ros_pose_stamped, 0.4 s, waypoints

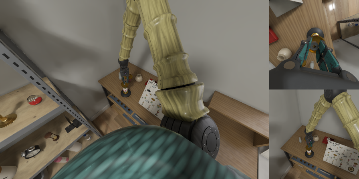R 692 -393 228, -1 0 -100, 49 87 0, 25. Base. Head -39 50. Camera 111 -48 877, 50 -40 -76, -62 -78 0
pose: {position: {x: 0.6919, y: -0.3926, z: 0.2277}, orientation: {x: -0.253, y: -0.967, z: 0.001, w: 0.003}}
gripper: {position: 0.0247}
base: {forward: 0.0000, left: 0.0000, turn_left: 0.000}
head: {pan: -0.673, tilt: 0.868}

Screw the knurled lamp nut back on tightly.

pose: {position: {x: 0.7123, y: -0.3899, z: 0.2057}, orientation: {x: -0.253, y: -0.967, z: 0.000, w: -0.001}}
gripper: {position: 0.0168}
head: {pan: -0.672, tilt: 0.867}
